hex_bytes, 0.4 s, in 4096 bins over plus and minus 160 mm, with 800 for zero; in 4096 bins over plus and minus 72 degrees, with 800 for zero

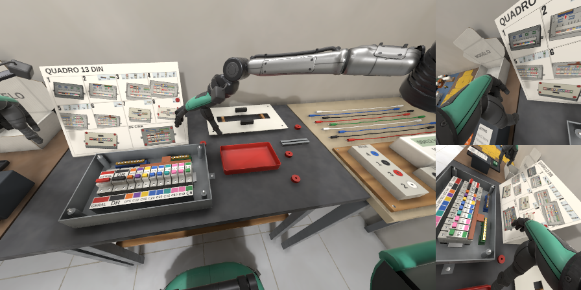R -60 312 374, -3 100 -5, -96 -2 28, 96, tips 15 -28 113, 21 119 116, 4 118 117, -12 119 114, -28 116 94. L -504 277 308, 0 100 0, 69 0 -72, 32, tips 15 -14 125, 15 -79 125, 6 -44 74, -10 -40 66, -21 -39 60. Base. Head -9 38. Camera 428, 1 72 70, 100 -2 0

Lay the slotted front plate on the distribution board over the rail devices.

3AB5157E87E17EAA7B000802832822800800800800800800800800800800800800800800800800800800A89800800800800800800800800800800800800800800800800800800800800
